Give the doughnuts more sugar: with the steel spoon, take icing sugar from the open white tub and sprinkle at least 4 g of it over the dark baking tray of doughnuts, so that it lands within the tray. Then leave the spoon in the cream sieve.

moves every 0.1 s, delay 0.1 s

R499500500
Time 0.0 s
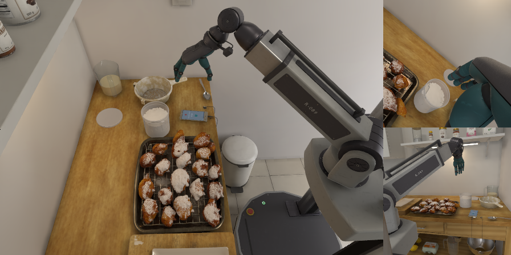C550 R499640427500600500400500495093t515490622i521603619m504605623r487605619l472601598e544603420

hold
Ri501500500r500493502l500498501
Ri502500500m501500500r500464501l501481507
Rm502500500r501442485l504457503
Rm502500500r503440464l509440482
Ri501500500r504463462l509453467
Rr503485473l507476471
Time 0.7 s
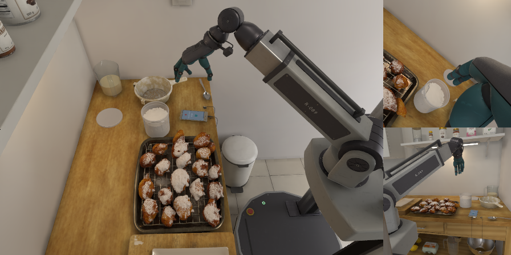C550 R499640427500600500400500495093t515490622i523603619m506605623r489547606l475557602e544603420

Rl502495487
Rr500499494l502498494
R498502503t500504500i500497501m500496500l501499497
R497505508501499499500t500507500i500494502m500493500
R496509518502499498500t500510500i500491503m500490500
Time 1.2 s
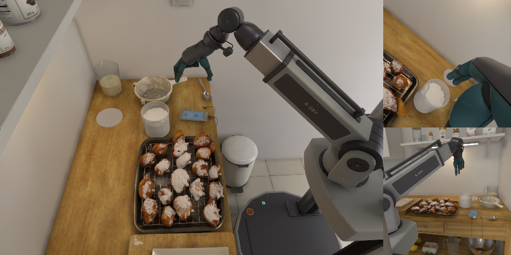C550 R499640428500600500400500495093t515491622i524603619m506604623r491532579l481533571e544603420

R495514529502498497500t500511500i500492502m500489500
R495519539503497496500t500511500i500491502m500489500
R496524546503497495500t500511500i500491501m500489500
R498526549503497495500t500510500i500490501m500489500
R499527550503496496500t500507500i500489500m500489500
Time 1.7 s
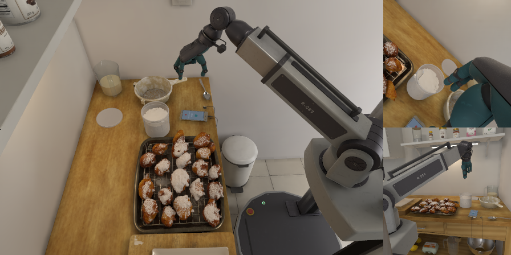C550 R498649445506600504401506491066t515507622i524589623m506588623r491532578l481532571e539608435

R501528549504496496500t500506500i500489500m500489500
R503529548503496496500t500505500i500490500m500489500
R505530547502496496500t500506500i500490500m500489500
R507531546502496496500t500507500i500490500m500495500
R509531545503497496500t500507500i500494500m500495500
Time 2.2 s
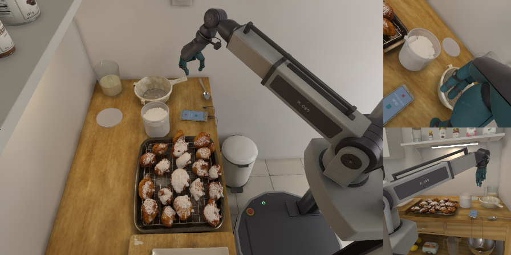C550 R500665472513599509402514483038t515518622i524572623m506570623r491532578l481532571e536619459

R510531545503497497500t500507500i500495500m500496500
R511532544502496497500
R513533543501496497500t500505500
R514531539501496497500
R513528532501497497500t500506498i499497499m500497499r500499499l501500499
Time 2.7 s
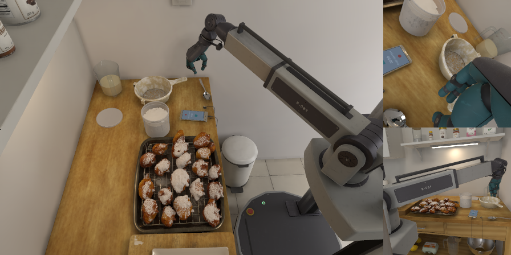C550 R507683497519597512405521477022t515527622i524564623m506564623r491532578l481532571e538632481

R511521523501498498500t500503500i499500500m501500500l501500500
R507513514500498499500i500501500m500501500
R503507506
R500503502m500501500
hold
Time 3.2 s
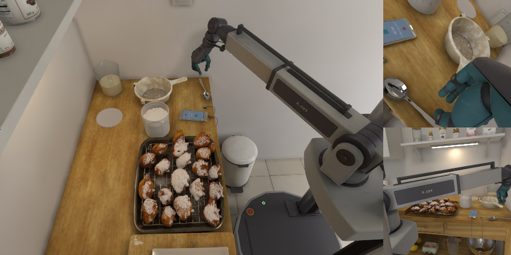C550 R513693509521597513407524473018t515531622i523564623m506564623r491531578l481532570e540641493

R499499499
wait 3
R498500498
hold
R498499499
hold
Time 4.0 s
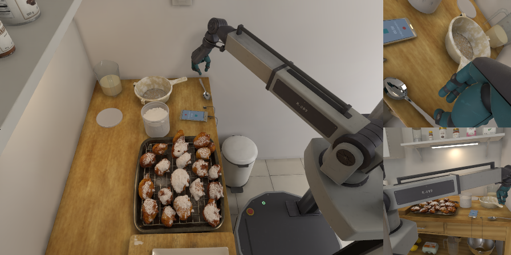C550 R512693509521597513407524473018t515531622i524564623m506564623r491531578l481532570e540641492

hold
R500505500
R501512501499500499500
R502521503498499499500
R503529505498498499500
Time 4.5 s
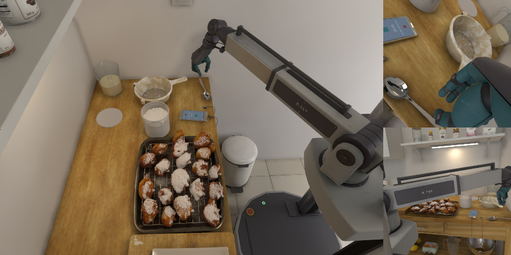C550 R513695509521597513407524473018t515531622i524564623m506564623r491531578l481532570e540643493

R504535505497498498500
R504536505497499498500
R502531503498499499500
R501525501
R500518500500500500500
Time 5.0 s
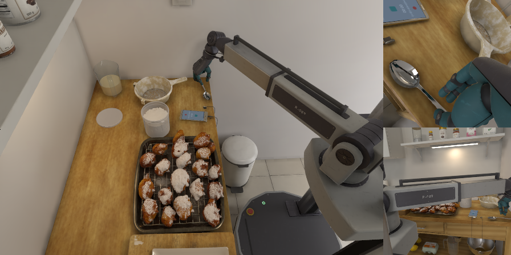C550 R515713512523597508408525469018t515531622i524564623m506564623r491531578l481532570e541658498

R499513499
R499508499
R499505499
R499503499
hold
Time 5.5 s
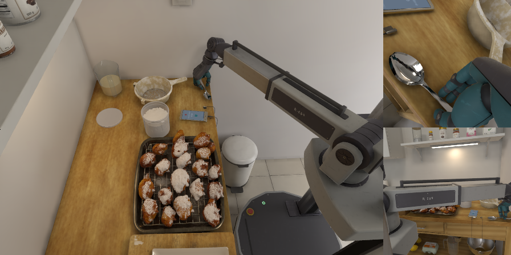C550 R515720512523597508408525469018t515531622i524564623m506564623r491531578l481532570e541664499

hold
Rt500505500i500498500m500498501
R499502500t500506500i500496500m500496501
Rt500506499m500496500
Rt500505499i500496499m500495500
Rt500505500i500496499m500495500
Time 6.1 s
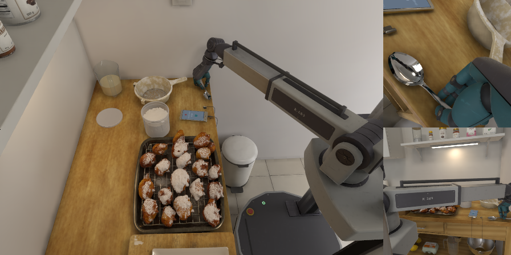C550 R515720512523597508408524469008t515537622i523560622m506559623r491531578l481532570e541664499

Rt500499500m500501500
Ri500501500
Rt500502499i500506501m500499500
Rt501511497i500502501m500495499r500500498l501500499
Rt502518493i499496499m499491497r500499496l502499496
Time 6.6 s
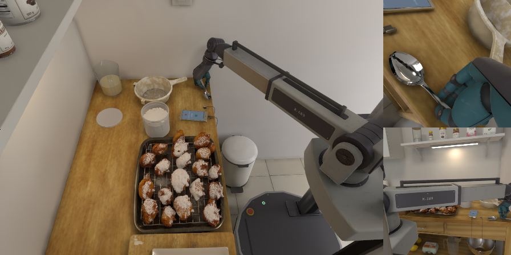C550 R515720512523597508408525469007t515537622i523560622m506557623r491531578l481532570e541664499

Rt502521491i499492498m499489495
Rm499488494r500499496l502499496
Rt500514494i499493498r500499496l502499496
R499501500r500499496l501499496
R500502500t500514493r500499496l501500496
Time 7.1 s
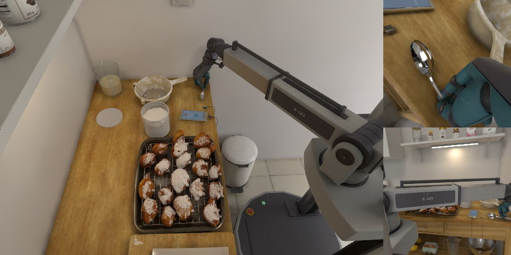C550 R515720512523597508408525469000t516544620i523558622m506554622r491530573l483530564e541664499

R501502500r500499496l501500497
R503502500r500499496l501500497
R504502501r500499496l500500497
R504502501r500500496
R504502501
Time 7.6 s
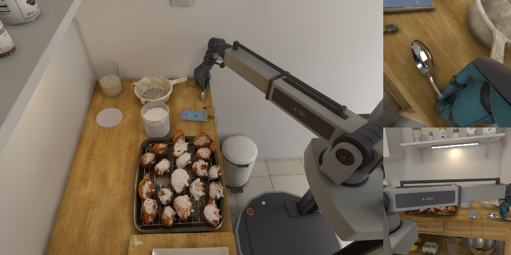C550 R516720513523597508408524469000t516543620i523558622m506554622r492528568l483530558e542664499

R504502501r500500497l501501499
R504501501
R503501501
R502502500t499514493r500501497
hold
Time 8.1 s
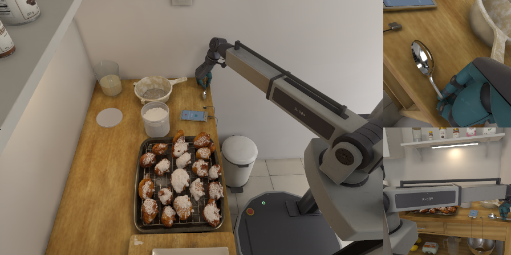C550 R518720513523597508408524469000t516543620i523558622m506554622r492528565l483531557e543664499

hold
R500496500
R500490500
R497479498501499500500
R492470494503498499500
R480463487508495498500
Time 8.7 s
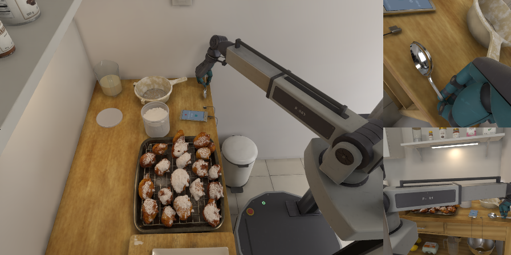C550 R518716513523597509408525468000t516543620i523558622m506553622r492529564l483531556e543660499

R467460480513491496500t498514494
R458460476516487494500
R455461474516484493500
R455464470516482492500
R456467466517481491500
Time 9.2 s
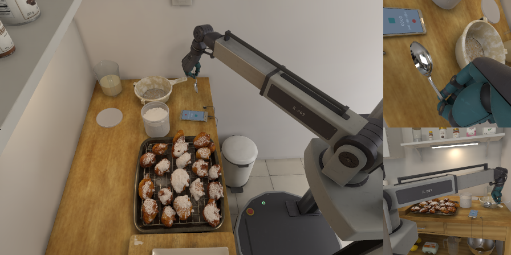C550 R501694504527590536418541459000t516543621i523558622m506553622r492529564l483531556e524641481

R456471463518481492500
R456474462518482494500
R456476460518483495500
R457478459518483496500
R459480457518482496500
